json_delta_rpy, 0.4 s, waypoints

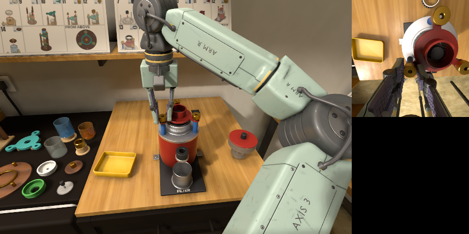R 640 28 206, 0 -1 -100, 3 -100 1, 23. Base. Head -1 35. Camera 244 -2 475, 82 -1 -57, -2 -100 0

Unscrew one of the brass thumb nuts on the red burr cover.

{"arm": {"position": {"x": 0.2, "y": 0.7, "z": -0.2}, "rotation": {"roll": 0.0, "pitch": 0.0, "yaw": 23.5}, "grip": 0.32}, "base": {"forward": -0.2, "left": 0.0, "turn_left": 0.0}, "head": {"pan": -0.1, "tilt": -0.1}}
